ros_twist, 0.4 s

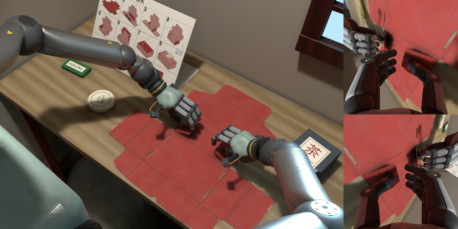R 643 -58 57, 13 73 -67, 10 66 74, 23, tips 0 -23 146, 23 18 147, 0 18 147, -23 18 147. L 644 73 58, 14 -74 -66, -11 65 -75, 24, tips 0 24 146, 23 -18 147, 0 -18 147, -23 -18 147. Base. Camera 66 -349 990, 47 41 -78, 65 -76 -1

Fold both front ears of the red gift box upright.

right_twist: {linear: {x: -0.001, y: -0.123, z: 0.069}, angular: {x: 0.00, y: 0.00, z: 0.00}}
right_gripper: {position: 0.021}
right_thumb: {thumb_x: 0.000, thumb_y: 0.010, thumb_z: -0.003}
right_index: {index_x: 0.000, index_y: 0.000, index_z: 0.000}
right_middle: {middle_x: 0.000, middle_y: 0.000, middle_z: 0.000}
right_ring: {ring_x: 0.000, ring_y: 0.000, ring_z: 0.000}
left_twist: {linear: {x: -0.003, y: 0.122, z: 0.071}, angular: {x: 0.00, y: 0.00, z: 0.00}}
left_gripper: {position: 0.020}
left_thumb: {thumb_x: 0.000, thumb_y: -0.011, thumb_z: -0.003}
left_index: {index_x: 0.000, index_y: 0.000, index_z: 0.000}
left_middle: {middle_x: 0.000, middle_y: 0.000, middle_z: 0.000}
left_ring: {ring_x: 0.000, ring_y: 0.000, ring_z: 0.000}
cmd_vel: {linear: {x: 0.000, y: 0.000}, angular: {z: 0.000}}
